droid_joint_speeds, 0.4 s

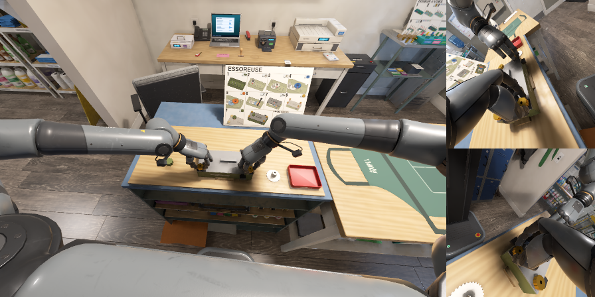R joints 70 59 -85 109 117 -51 -68, 453 -69 86, 1 1 -100, -43 90 0, 17, tips 17 30 124, 25 64 125, 6 63 125, -13 42 57. L joints 62 79 -88 127 87 -29 -21, 444 135 85, -1 1 -100, -23 97 1, 17, tips 17 -29 123, 25 -63 125, 6 -63 125, -14 -43 56. Torso joints 745. Base. Head 6 53. Camera 124 7 642, 60 6 -80, 10 -99 0

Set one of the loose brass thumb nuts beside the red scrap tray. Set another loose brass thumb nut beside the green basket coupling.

[0.05, -0.44, 0.11, -0.48, 0.12, -0.92, -1.09, 0.97, 0.000, 0.000, 0.000, 0.000, 0.000, 0.000, 0.000, 0.000, 0.000, 0.000, 0.000, 0.000, -0.93, 0.00, 0.52, 0.24, -2.22, -0.31, 2.60, 0.98, 0.000, 0.000, 0.000, 0.000, 0.000, 0.000, 0.000, 0.000, 0.000, 0.000, 0.000, 0.000, 0.003, 0.000, 0.000, 0.000, 0.00, 0.00]
